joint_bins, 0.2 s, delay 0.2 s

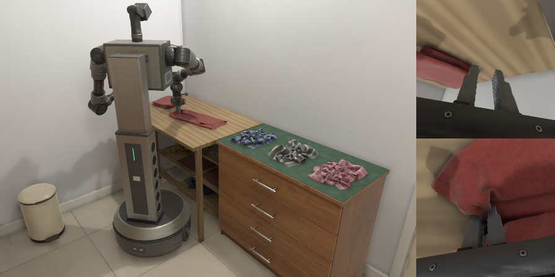R joints 70 5 -107 69 -65 -14 2, 519 -76 795, 4 -1 -100, -47 -88 -1, 7. L joints 3 19 -26 123 -7 -86 39, 479 204 897, 59 1 -81, -1 100 0, 22. Torso joints 831. Base. Camera -1811 -829 1670, 89 20 -41, 21 -98 -2

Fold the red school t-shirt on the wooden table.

128 129 128 129 128 128 128 17 128 128 128 128 128 128 128 50 128 128 128 128
